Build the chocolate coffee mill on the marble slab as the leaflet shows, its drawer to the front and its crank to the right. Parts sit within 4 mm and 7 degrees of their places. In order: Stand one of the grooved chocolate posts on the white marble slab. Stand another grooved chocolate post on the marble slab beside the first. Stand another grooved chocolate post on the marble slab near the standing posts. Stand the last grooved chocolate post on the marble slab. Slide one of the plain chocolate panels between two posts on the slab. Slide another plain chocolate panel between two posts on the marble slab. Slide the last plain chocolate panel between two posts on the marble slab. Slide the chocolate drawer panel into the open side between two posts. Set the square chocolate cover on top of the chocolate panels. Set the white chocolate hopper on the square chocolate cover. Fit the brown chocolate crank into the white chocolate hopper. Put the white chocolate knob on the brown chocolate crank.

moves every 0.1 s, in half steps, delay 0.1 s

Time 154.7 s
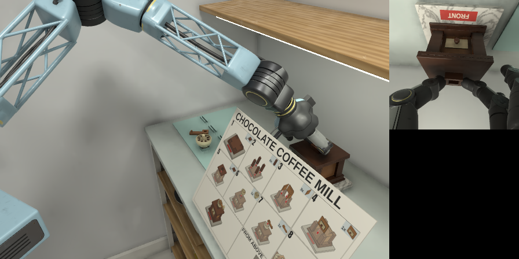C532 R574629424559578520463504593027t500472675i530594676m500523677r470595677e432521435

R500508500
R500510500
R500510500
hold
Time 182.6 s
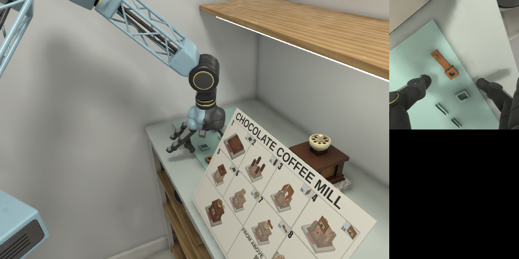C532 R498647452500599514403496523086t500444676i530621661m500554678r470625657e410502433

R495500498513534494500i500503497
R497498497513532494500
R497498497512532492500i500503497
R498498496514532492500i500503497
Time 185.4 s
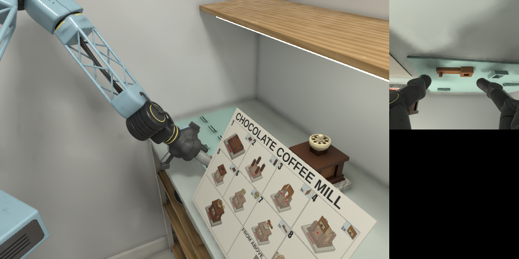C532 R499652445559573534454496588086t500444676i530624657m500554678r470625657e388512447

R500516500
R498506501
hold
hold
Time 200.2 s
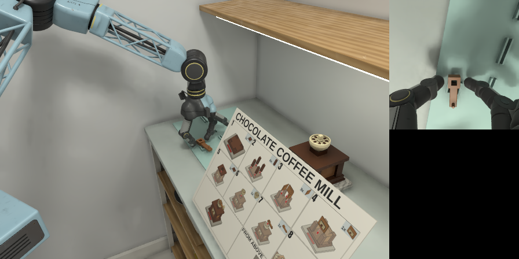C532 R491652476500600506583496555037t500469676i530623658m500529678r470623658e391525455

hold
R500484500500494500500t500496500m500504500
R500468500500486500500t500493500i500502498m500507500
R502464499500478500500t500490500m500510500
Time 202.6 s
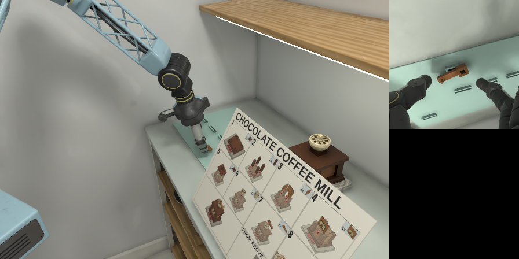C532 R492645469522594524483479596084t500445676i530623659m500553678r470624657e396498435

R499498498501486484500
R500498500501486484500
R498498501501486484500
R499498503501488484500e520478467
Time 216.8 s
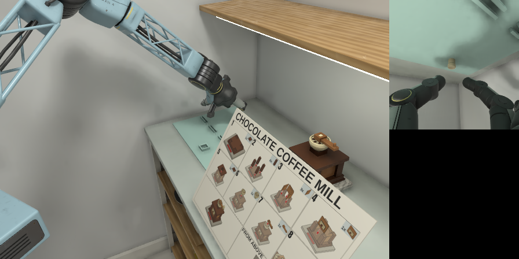C532 R525644519539573556421495561031t500471676i530625657m500526678r470625657e418518442

R504518498
R507538497502500499500
R508548498
R504540500
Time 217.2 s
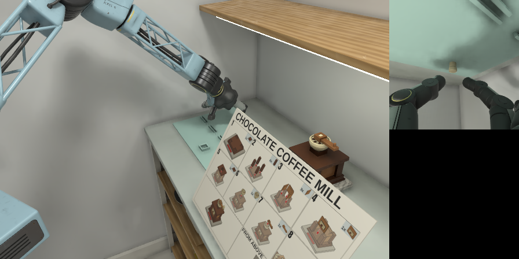C532 R526650519539573556421495561031t500471676i530625657m500526678r470625657e419523444

R500522500
hold
hold
Rt500502500m500499500
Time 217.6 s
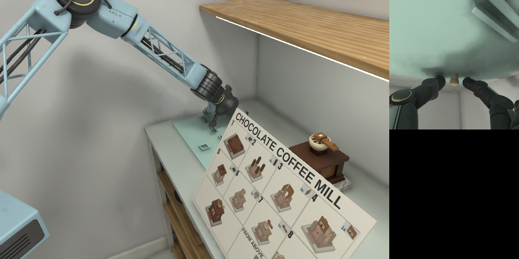C532 R526654519539573557421495561031t500471676i530625657m500526678r470625657e420525445

Rt500505500m500495500
Rt500505500
Rt500505500m500495500
Rt500505500m500495500
Rt500505500m500495500
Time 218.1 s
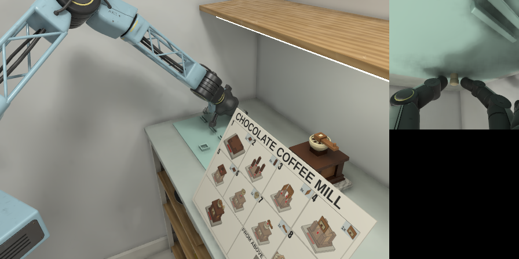C532 R526654519539573557421495561022t500476676i530625657m500522678r470625657e420525445

Rt500505500m500495500
Rt500505500m500495500
Rt500501499m500498499
Rt500503498i500497503m500494497r500497502
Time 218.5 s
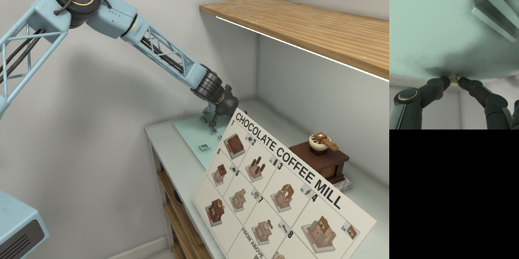C532 R526654519539573557421495561013t500481676i530625657m500518679r470625657e420525445

Rt500506497i500493506m500489495r500493506
Rt500507497i500493506r500492506
Ri500492506r500492506
Ri500492506r500492506
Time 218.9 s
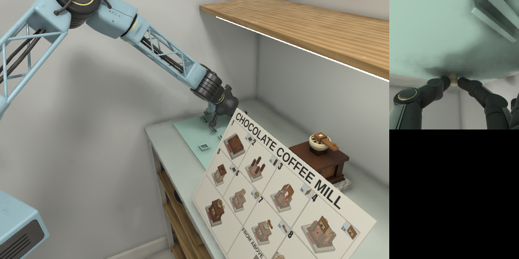C532 R526654519539573557421495561011t500481675i530619662m500516677r470617663e420525445

Ri500492506m500490496r500492505
Ri500492505r500492505
Ri500492505r500492505
R500498500i500492505r500492504
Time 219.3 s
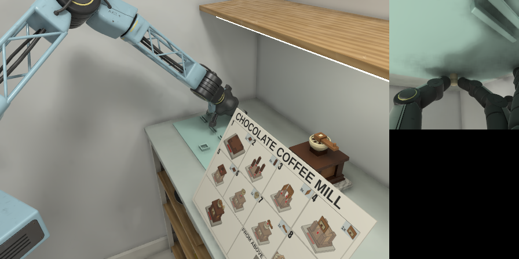C532 R526654519539573557421495561011t500481675i530611668m500516677r470609668e420525445

R501482497i500492505r500492504
R506462493i500492505r500493504
R513450470500504500500
R521452444500508500500i500497501r500495503
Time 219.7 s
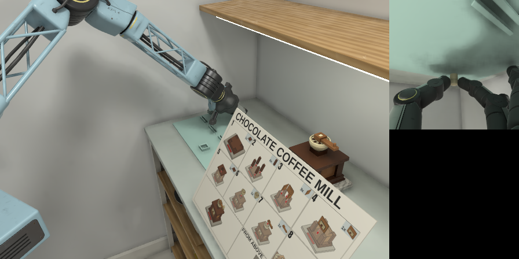C532 R526650518539573557421495561011t500481675i530602673m500516677r470599673e420522444

R529450425500510500500
R532448417500510500500
R534446412500512500500i500496501
R534448412500512500500
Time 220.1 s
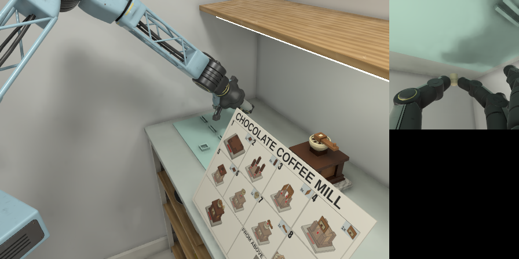C532 R532639504543572554425495566011t500481675i530599675m500516677r470595676e420512437

R537450413500512500500e501460464
R541454411500512500500
R542456413500514500500
R543458410500514500500
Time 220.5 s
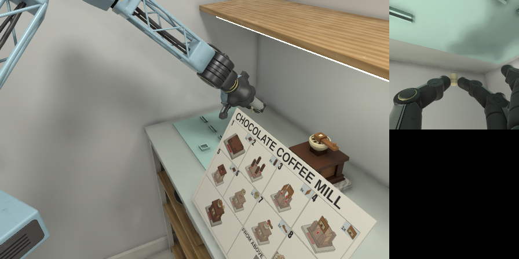C532 R540628485547572551431495572011t500481675i530595676m500516677r470595676e420504429

R544460409500516500500
R547462410500516500500
R548464412500516500500
R548466412500516500500
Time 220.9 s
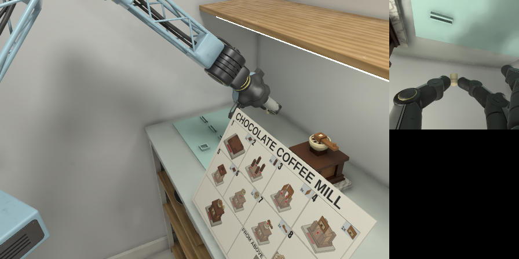C532 R549620466553572545439494579011t500481675i530595676m500516677r470595676e423498421

R550470411498516501500
R551472411498516501500
R551472411500516500500
R549474414500516500500e517498484
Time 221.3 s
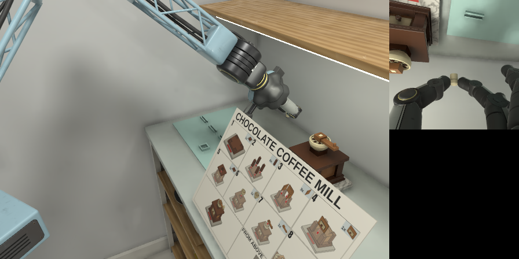C532 R560613447557572539449495586011t500481675i530595676m500516677r470595676e427494414

R543480421499514498500
R540488429497512499500
R536494431498508501500
R535496431500506500500
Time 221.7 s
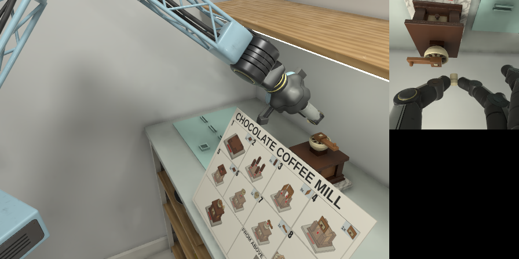C532 R570609430561572533458495590011t500481675i530595676m500516677r470595676e431494410

R533502432500506500500
R530508436
R525516449500504500500
R516520464
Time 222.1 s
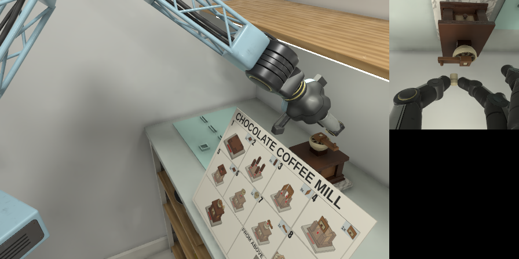C532 R577609416562572530461495592011t500481675i530595676m500516677r470595676e437496406

R509516485
R502506495
hold
hold
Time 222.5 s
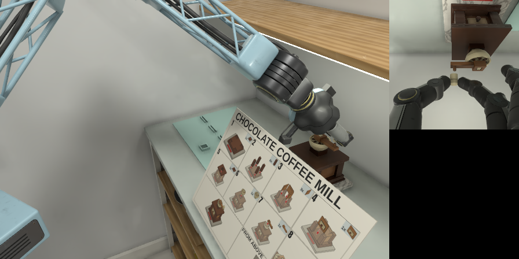C532 R579612411562572530462495592011t500481675i530595676m500516677r470595676e440498405

R499506503
R497514503
R496516502
R498512501
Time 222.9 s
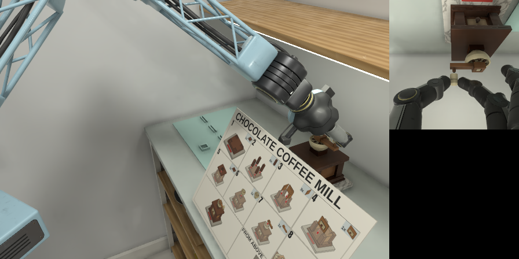C532 R579614412562572530462495592011t500481675i530595676m500516677r470595676e440498406

R500506500
hold
hold
hold
R501506497
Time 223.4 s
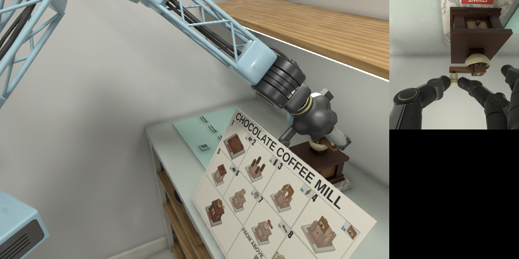C532 R579615412563572530462495592011t500481675i530595676m500516677r470595676e441499406

R501510497
hold
hold
hold
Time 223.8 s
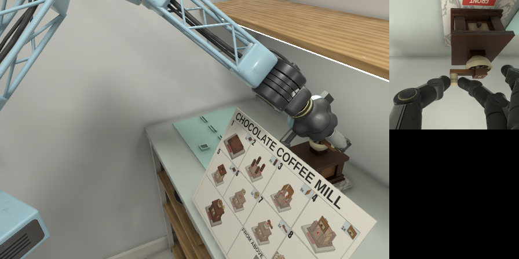C532 R579617411562572530462495592011t500481675i530595676m500516677r470595676e442500406

R503500501
hold
hold
hold
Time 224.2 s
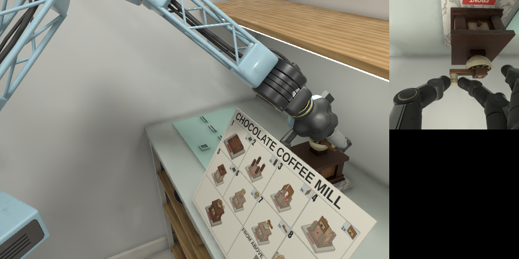C532 R579617412562572530462495592011t500481675i530595676m500516677r470595676e442500406

Rt500505498m500492497
Rt500502499m500497499
Rt500499500m500501500
hold
Rt500499500m500501500
Rt500499500
Rt500497500i500502499m500503500r500502499
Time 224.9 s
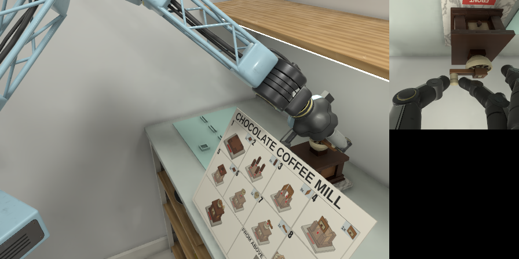C532 R579617412562572530462495592015t500480675i530595676m500518678r470595676e442500406

Rt500496500m500504500
Ri500510495r500510495
Rt500497500i500519490r500519489
Ri500517490m500501500r500519488
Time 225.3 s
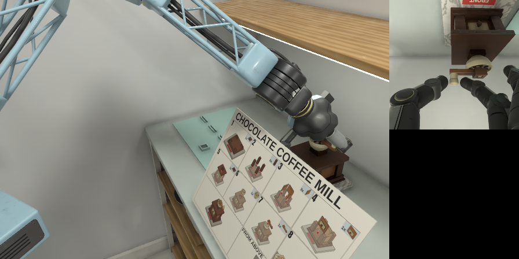C532 R579617412562572530462495592023t500476675i530605671m500522678r470605671e442500406

Ri500515490m500501500r500516489
Ri500511491r500511492
Ri500509493r500508494
hold
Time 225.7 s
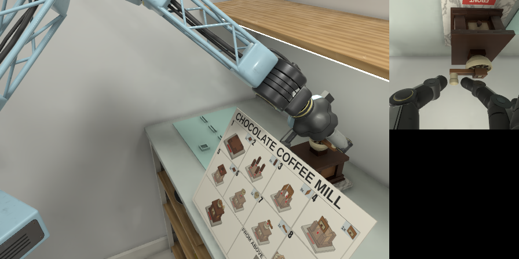C532 R579617412562572530462495592024t500475675i530621660m500523678r470622660e442500406

R500496500t500498500m500502500r500502498
R497480499t500494500m500506500
R492462502t500491500m500509500
R482458524501500497500t500492500m500508500r500503497
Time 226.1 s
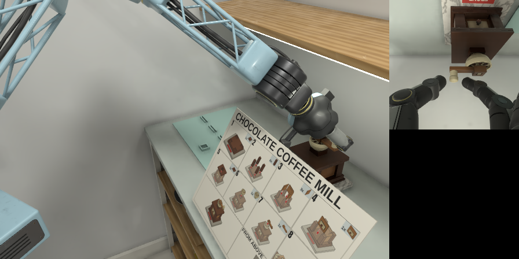C532 R579614412563572530462495592031t500472676i530624657m500527678r470622659e441499406

R472466550501498497500
R464480576
R460488586500498500500
R457494590500498500500
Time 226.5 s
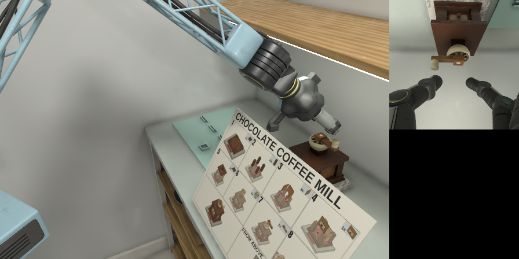C532 R573608423563571531461495592044t500465676i530624657m500533678r470622659e434494407

R459500584500498500500
R461502579
R461502577500498500500
R461504577e467502528
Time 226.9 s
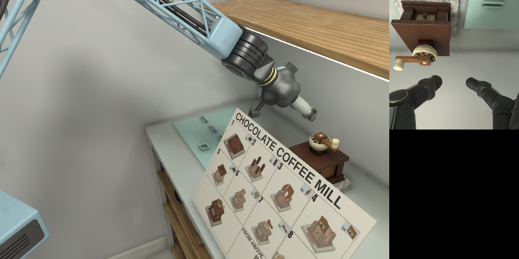C532 R564608441563571531460495592044t500465676i530624657m500533678r470622659e426493412

R464504576499498498500
R470506564
R476504548
R487500526
